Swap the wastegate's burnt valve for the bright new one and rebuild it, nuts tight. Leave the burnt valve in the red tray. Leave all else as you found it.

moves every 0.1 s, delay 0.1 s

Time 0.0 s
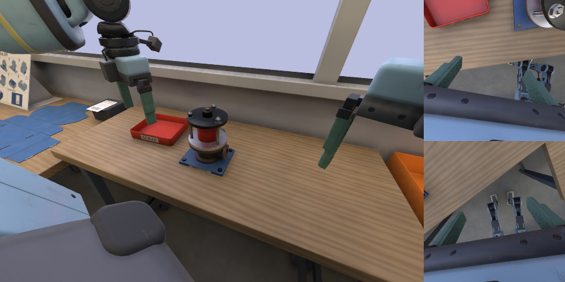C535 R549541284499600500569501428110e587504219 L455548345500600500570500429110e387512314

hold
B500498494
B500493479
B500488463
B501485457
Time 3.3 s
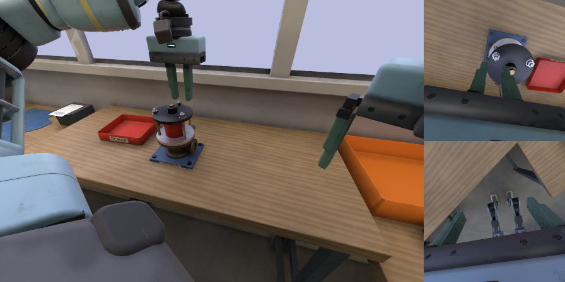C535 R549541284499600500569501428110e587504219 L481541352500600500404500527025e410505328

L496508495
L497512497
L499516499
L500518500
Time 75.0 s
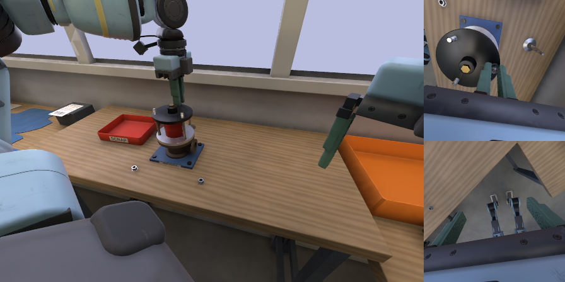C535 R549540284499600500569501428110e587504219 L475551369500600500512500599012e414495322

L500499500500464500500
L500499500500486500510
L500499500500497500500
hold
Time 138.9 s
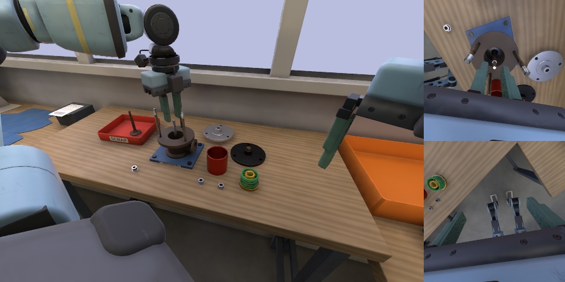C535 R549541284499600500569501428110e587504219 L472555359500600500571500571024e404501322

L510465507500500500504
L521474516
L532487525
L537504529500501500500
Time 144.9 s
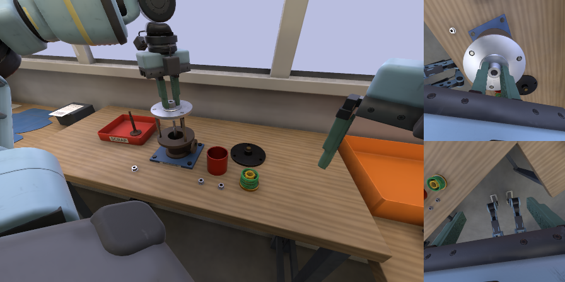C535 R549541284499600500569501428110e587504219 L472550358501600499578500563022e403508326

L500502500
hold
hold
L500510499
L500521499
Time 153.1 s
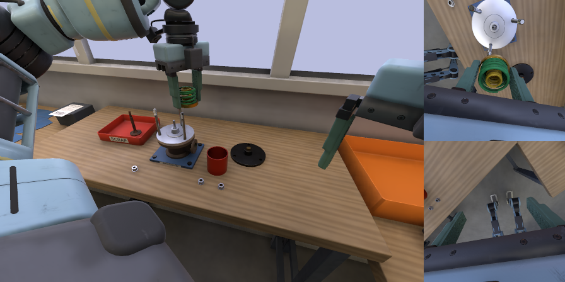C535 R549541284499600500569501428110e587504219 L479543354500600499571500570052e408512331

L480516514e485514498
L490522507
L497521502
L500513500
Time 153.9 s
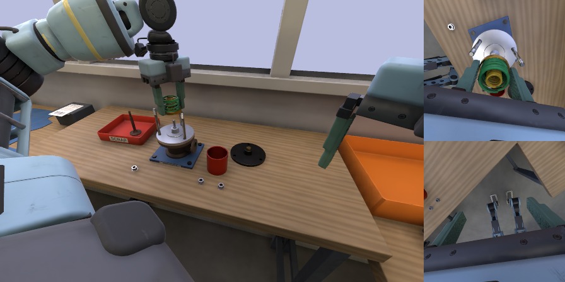C535 R549540284499600500569501428110e587504219 L472552358500600500571500570052e403518331

L500522500
L500521500
L500514500
L500510500
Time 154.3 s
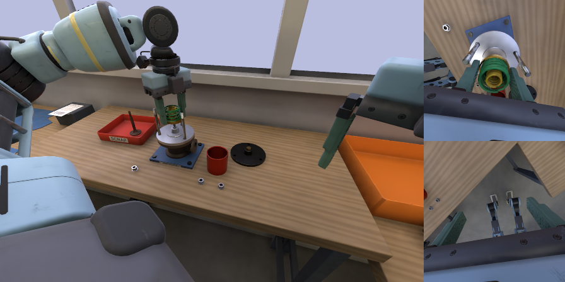C535 R549541284499600500569501428110e587504219 L472560358500600500571500570052e402522331

L500509500
L500508500
L500506500
L500504500
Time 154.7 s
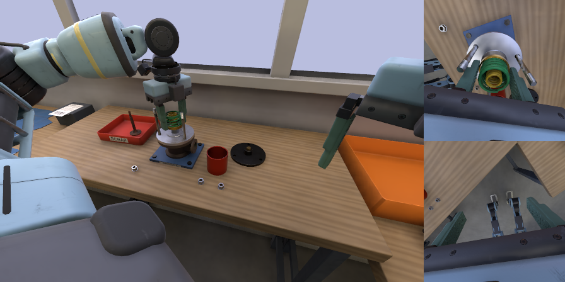C535 R549541284499600500569501428110e587504219 L472564358500600500571500570052e401523332

L500502500
L500501500
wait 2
L500502500500499500512
hold
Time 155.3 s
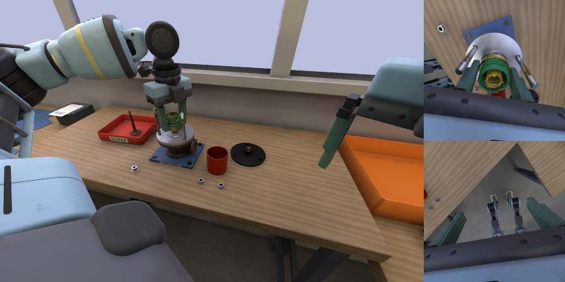C535 R549541284499600500569501428110e587504219 L472565358500600500571500570054e401523332

L500501500500500500500
hold
hold
hold
L500488500
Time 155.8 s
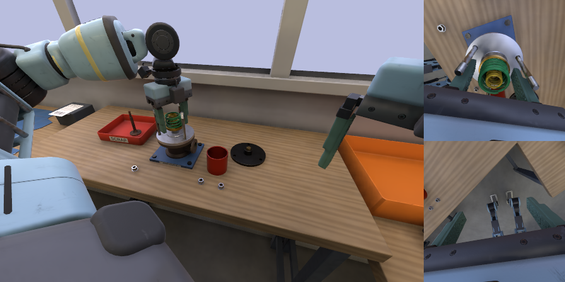C535 R549541284499600500569501428110e587504219 L472565358500600500571500571064e401523332

L500477500
L501472500
L502473499
L506470496
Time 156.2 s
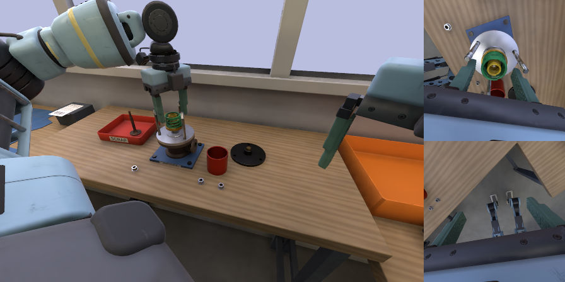C535 R549541284499600500569501428110e587504219 L472554358500600500571500571064e403518331

L513469492500500500503
L525478485e519479500
L535492480
L538507478
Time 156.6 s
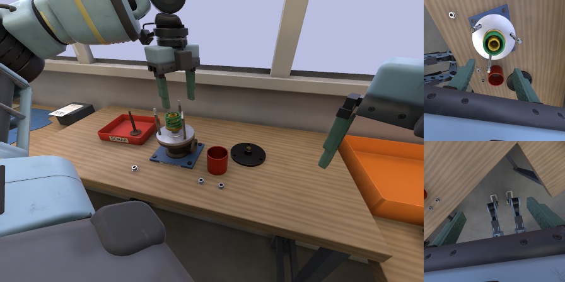C535 R549540284499600500569501428110e587504219 L482545352500600500571500571067e411508331

L538517479500501500504
L534526481
L529533483
L523537487
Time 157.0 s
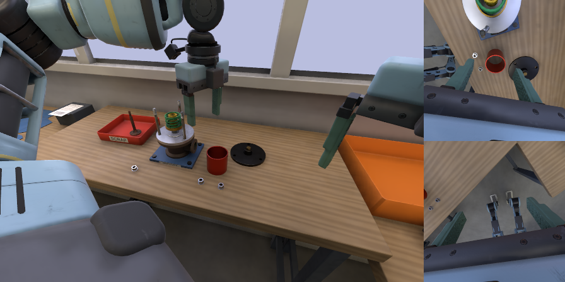C535 R549540284499600500569501428110e587504219 L497555344499600500571500570071e422504332

L517539491e514507509
L510535495e509511509
L505528497
L501516499
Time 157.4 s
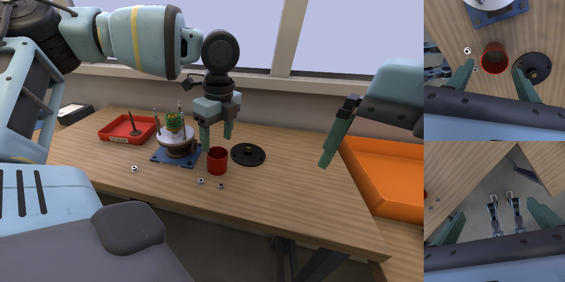C535 R549541284499600500569501428110e587504219 L502571341499600500571501570071e427507335

L500504500
hold
hold
L500512501
L500524501
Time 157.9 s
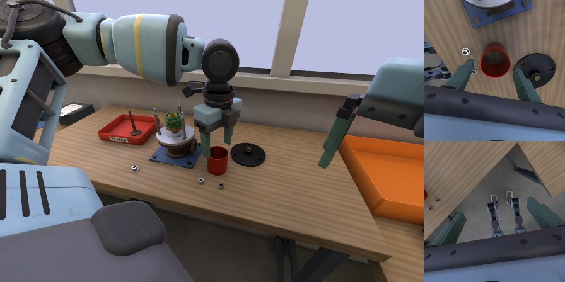C535 R549541284499600500569501428110e587504219 L502572341500600500571500570071e427508336

L500520500
L500510500
L500507500
L500507500
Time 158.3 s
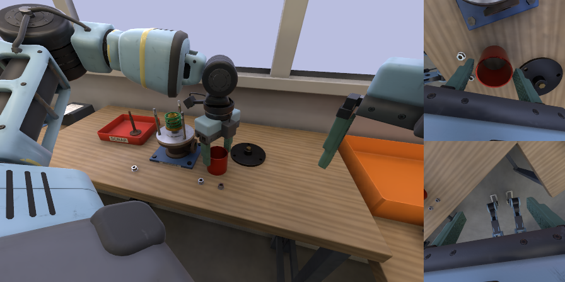C535 R549541284499600500569501428110e587504219 L502580341500600500571500570071e428510337

L500505500
hold
hold
L500500500500500500460
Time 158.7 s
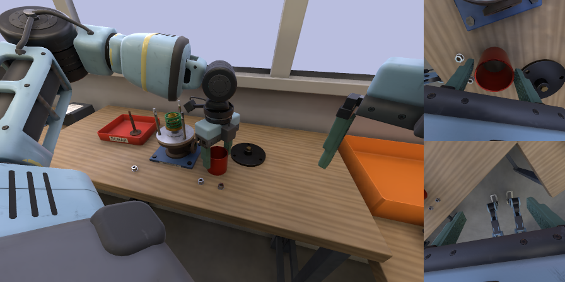C535 R549541284499600500569501428110e587504219 L502581341500600500571500570071e428510337

L500500500500500500460
L500500500500500500460
L500500500500500500490
L500500500500500500490
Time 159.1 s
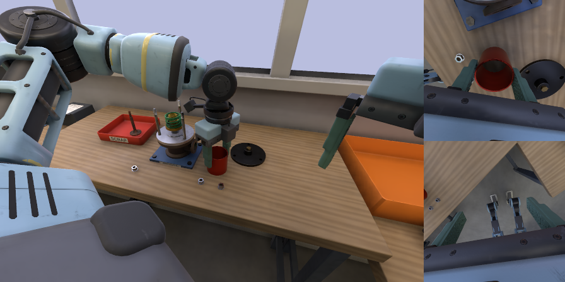C535 R549541284499600500569501428110e587504219 L502581341500600500571500570059e428510337

L500500500500500500490
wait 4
L500496500
L500489500
L500475500
L498461501
L495452502
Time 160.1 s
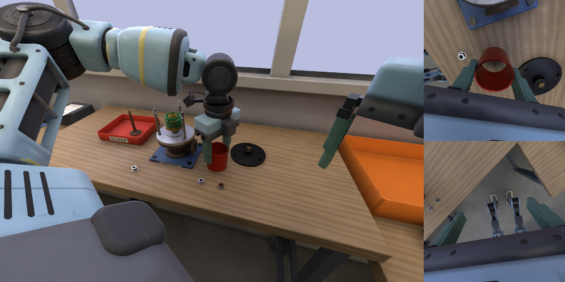C535 R549541284499600500569501428110e587504219 L502574341500600500571500570059e426507335

L493449503e492489492
L489449506
L485451509
L481454511
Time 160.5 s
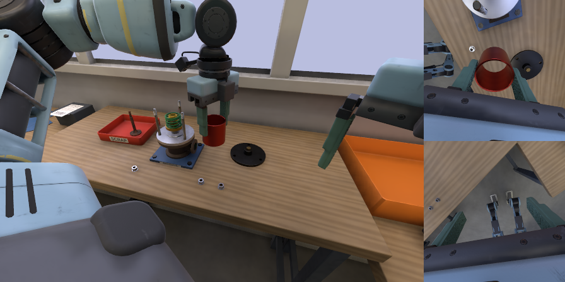C535 R549541284499600500569501428110e587504219 L498552343500600500571500570059e422502331

L476457513
L469463517
L464471520
L461487522e478502491
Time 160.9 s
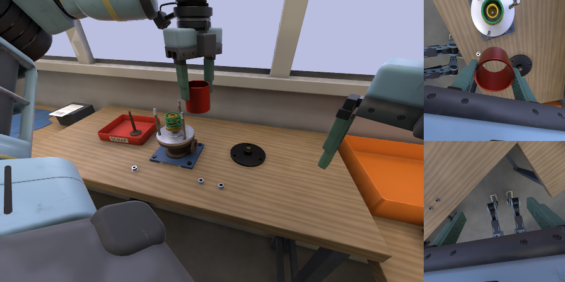C535 R549541284499600500569501428110e587504219 L486534350500600500571500570059e415501328

L462502523e476501488
L473515516e480505492
L485523509e486510499
L495517504
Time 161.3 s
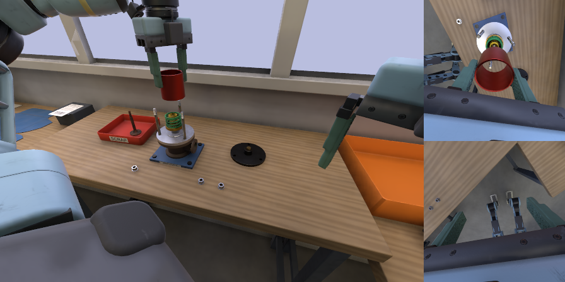C535 R549540284499600500569501428110e587504219 L473536358500600500571500570059e407504325

hold
L500500499
hold
L500502500
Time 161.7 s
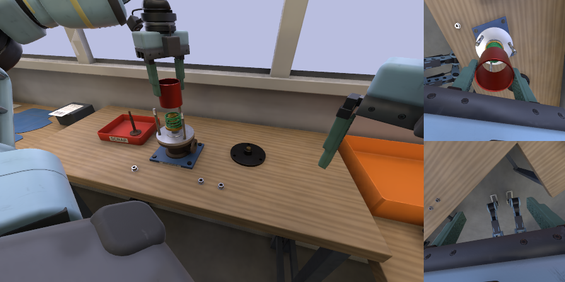C535 R549541284499600500569501428110e587504219 L472539358499600500571500570059e406504325

L500513501500499500500
L500524501
L499527500
L499523500
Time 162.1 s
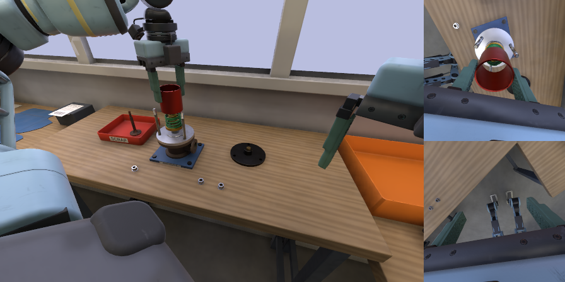C535 R549541284499600500569501428110e587504219 L472546358499600500571500571059e404508327

L500518500
L500514500
L500512500
L500512500
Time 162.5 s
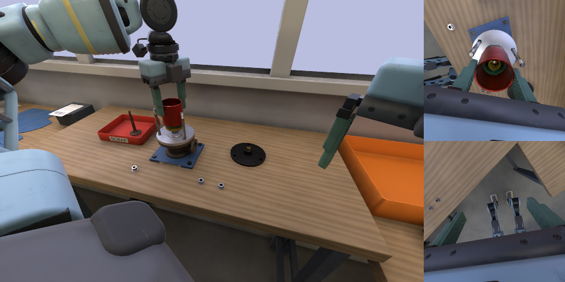C535 R549541284499600500569501428110e587504219 L472554358500600500571500571059e403512328

L500514500
L500515500
L500512500
L500508500
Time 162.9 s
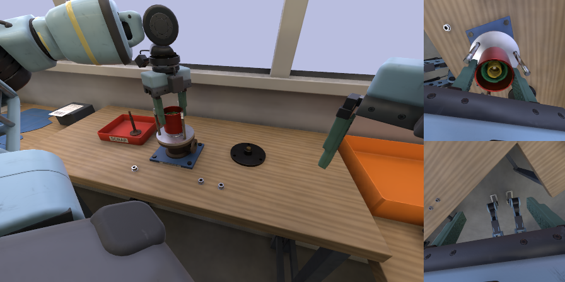C535 R549541284499600500569501428110e587504219 L472560358500600500571500571059e402514328

L500504500
L500502500
L500501500
hold
